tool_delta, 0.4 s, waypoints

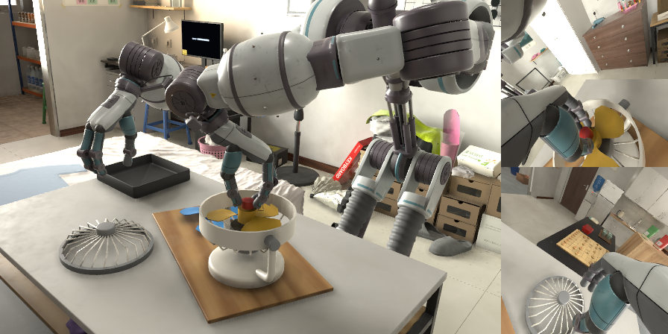R -314 384 1012, 0 100 0, -64 0 -77, 57, tips 21 19 153, 34 96 155, 9 96 154. L 6 406 883, 0 100 0, -99 0 -14, 21, tips 22 -35 153, 34 -76 155, 9 -76 154. Camera 586, 1 36 93, 100 -3 0

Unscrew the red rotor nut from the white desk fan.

R500500500t500500500i500500500m500500500 L500500501500500453483t502477493i498510496m499510496
